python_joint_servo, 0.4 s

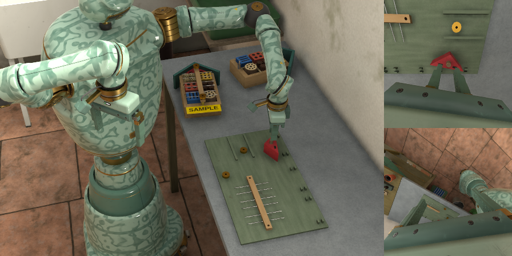R joints 148 42 -113 87 -103 135 -113, 441 -261 456, -1 0 -100, -96 -26 1, 110. L joints 105 53 -116 96 118 -84 -71, 494 320 99, 0 0 -100, -70 72 0, 29. Torso joints 350. Base. Camera 1196 -760 1262, -53 52 -67, 71 70 -2
right.servo_j([2.578, 0.726, -1.964, 1.514, -1.806, 2.349, -1.967])
right.gripper.move(0.110)
left.servo_j([1.833, 0.927, -2.017, 1.669, 2.059, -1.474, -1.231])
left.gripper.move(0.029)
torso.move(0.350)
base.move(0.000, 0.000, 0.000)

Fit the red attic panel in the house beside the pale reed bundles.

left.servo_j([1.794, 0.918, -2.015, 1.653, 2.025, -1.438, -1.236])
